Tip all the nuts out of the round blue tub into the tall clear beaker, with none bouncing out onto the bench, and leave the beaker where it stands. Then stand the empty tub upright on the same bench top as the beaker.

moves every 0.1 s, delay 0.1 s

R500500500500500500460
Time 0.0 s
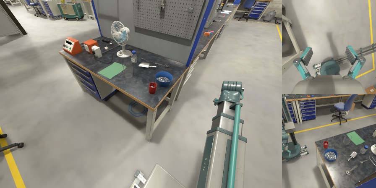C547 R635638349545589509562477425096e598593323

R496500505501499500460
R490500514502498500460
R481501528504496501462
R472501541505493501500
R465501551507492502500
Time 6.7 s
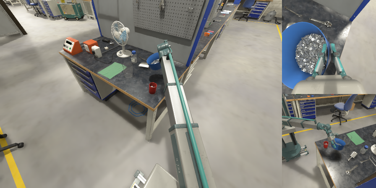C547 R549612462530568567595481477008e534579400

R443482529504493483500
R444485529505493483500
R445487528505493483500
R447487527505494483500
R448488526505494482500
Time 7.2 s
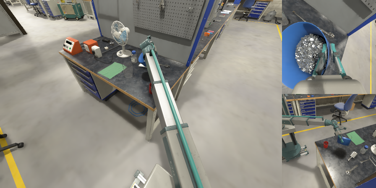C547 R527605474540555573589457484007e509579408

R449488525505494482500
R451488524505494483500
R456489522505495484500
R461490519504495486500
R471492514504496489500
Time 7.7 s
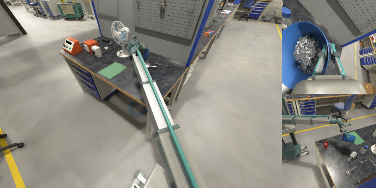C547 R508601485547538580576436486007e488584416

R479493509503497492500
R489494504
R495496501
hold
hold
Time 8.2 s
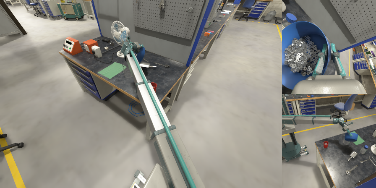C547 R499600489548530583568428486007e480587419

hold
hold
R500496498
hold
hold
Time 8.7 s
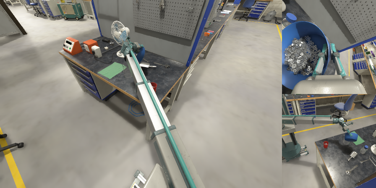C547 R499600489548530583568428487007e480587419

hold
hold
hold
R495496497502500497500
R490494495503500494500
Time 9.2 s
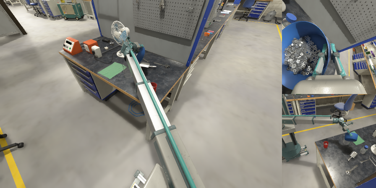C547 R499600489548530583568428487007e480587418

R485493494504500490500
R483492493505500489500
R483493493505500488500
R484493494505500488500
R485493494504500488500
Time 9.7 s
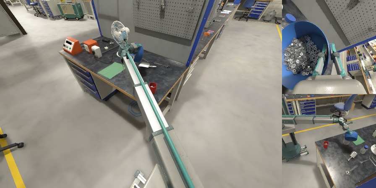C547 R494598487551520584558420483007e474590416

R486493495504500489500
R488494495504500490500
R490495496504501491500
R493496496503501492500
R493496497503501493500
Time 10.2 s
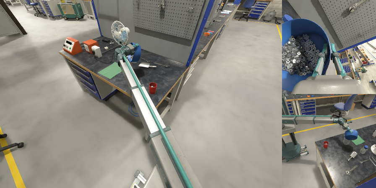C547 R489596486553507584545413479006e468595415

R493496497503500494500
R493496497503500494500
R494496497503500494500
R495496497502501494500
R496496497502501495500
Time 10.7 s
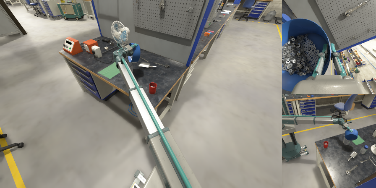C547 R486596485554499584536410476006e465599414

R496497498502501495500
R496497498503500496500
R496497498503500496500
R496497498503500496500
R496497497502500496500
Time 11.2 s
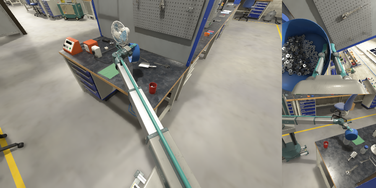C547 R484595484555494583530408474006e463601414

R496497498502500496500
R496497498502500496500
R496497498
R496497498502500497500
R496497498502500497500
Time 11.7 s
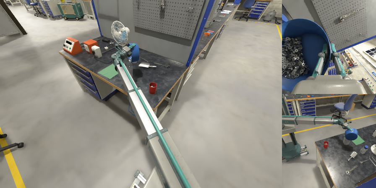C547 R482595484555490583525407472006e461603413

R496496498502500496500
R496496497
R496496497502500497500
R496496497502500497500
R496496498502500497500
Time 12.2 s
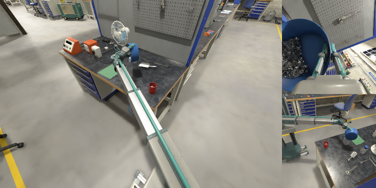C547 R481595483554487583521407471006e460604413

hold
hold
R500498499502500499500
hold
hold
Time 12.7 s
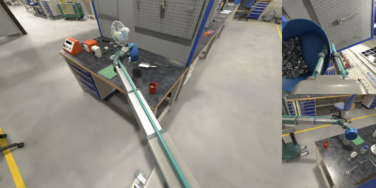C547 R480595483554485583519406470006e459605413

hold
hold
R499496499501500499500
R499497499500500498500
R498496499499500497500
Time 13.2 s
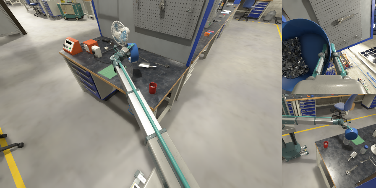C547 R480595483554484583518406470006e459606413

R498497498499500497500
R498497498500499497500
R497497498500499497500
R497497498500499496500
R497497498501500496500
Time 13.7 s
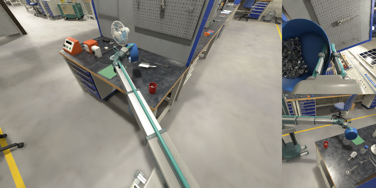C547 R479595482552484584515405472006e459605412

R496497498501500496500
R496497498502500497500
R496497498502500497500
R496497498502500496500
R497497498502500496500
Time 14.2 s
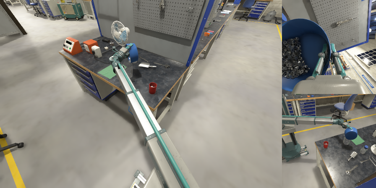C547 R477594482552482584511405472006e458606411

R497498498502500496500
R497498498502500496500
R496498498
R496497498502500496500
R496497498502500496500
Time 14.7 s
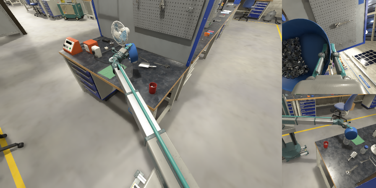C547 R475594481551478583507405471006e457608411

R496497498502500496500
R496498498502500496500
R496498498502500496500
R496498498502500496500
R496497498502500496500
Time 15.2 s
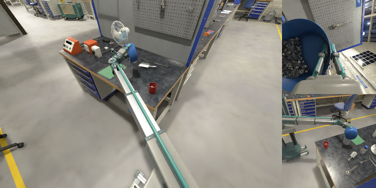C547 R474595481550475583503405470006e456610411

R496497498502500496500
R496497498502500496500
R496498498502500496500
R496498498
R496498498502500497500
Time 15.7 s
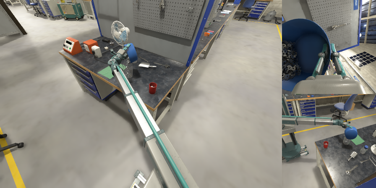C547 R472595480549472583498405468006e455611410

R496499498502500497500
R496499499502500497500
R496499499502500496500
R496499499
R496500498501500496500
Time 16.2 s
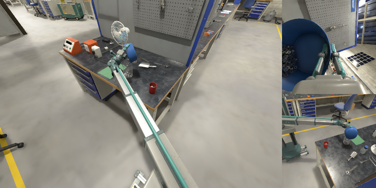C547 R470594480547468582495406466006e454613411

R496500498501500497500
R496500498501500497500
R495500499502500497500
R495500499502500496500
R495501498502500496500
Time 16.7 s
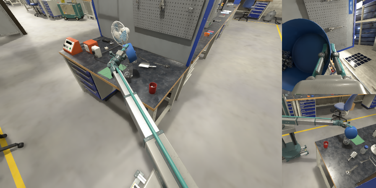C547 R469594479546465582491407465006e454615410

R494501498501500496500
R494500498501500496500
R493500498501500495500
R493502498502500495500
R492502497502500494500
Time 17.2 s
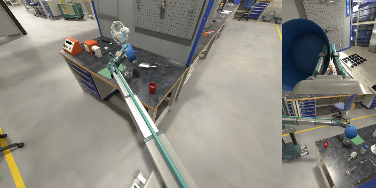C547 R466595479544461581485408464005e452617410

R491503497502500494500
R490502496502500493500
R490502497502500493500
hold
R496501499
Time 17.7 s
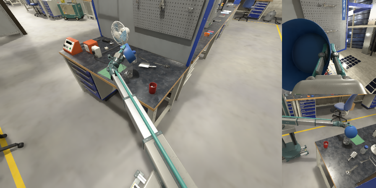C547 R463596477540455580478411461005e451621410

hold
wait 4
R501500500
R501500501
hold
hold
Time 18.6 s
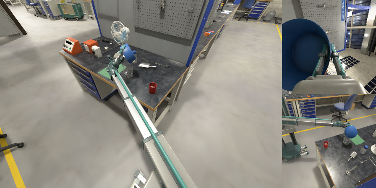C547 R462596477540454580476411461005e451622410

R500500500
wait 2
R507498500499500503500
R514496501498501507500
R526493501497501513500
R535492501497501517500
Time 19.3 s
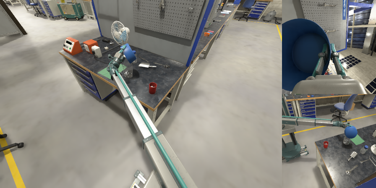C547 R465596478542457580480410462005e452621410

R542492501496501521500
R546493502495502523500
R547497502495502524500
R548500502495502524500
R549503502495502524500
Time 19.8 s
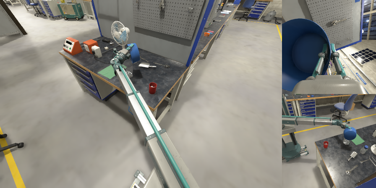C547 R482593478553476581507406468005e460610409

R548505502495502524500
R549506502495502524500
R548507501495501524500
R548510501495501524500
R547512501495501524500
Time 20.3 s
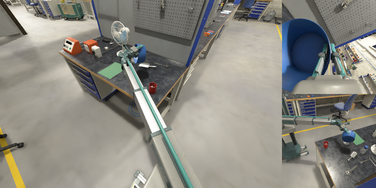C547 R501596479559501581537411474005e474599410

R546516501495502524500
R544521501495502524500
R541525501495502524500
R538529501495502524500
R535533501495502524500
